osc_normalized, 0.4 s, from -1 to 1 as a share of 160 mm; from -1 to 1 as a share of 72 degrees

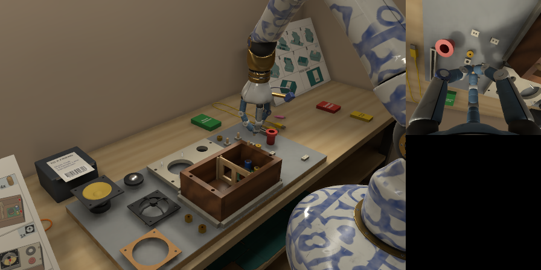R 534 -192 96, 1 0 -100, 17 98 0, 3, tips 0 -10 146, 8 4 146, -8 5 146. Base. Camera -30 545 584, 64 -60 -49, -68 -73 0

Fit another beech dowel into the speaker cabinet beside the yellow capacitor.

[-0.387, 0.286, 0.164, 0.000, 0.000, 0.000, 1.00, 0.000, 0.000, 0.000, 0.000, 0.000, 0.000, 0.000, 0.000, 0.000, 0.000, 0.000, 0.000]
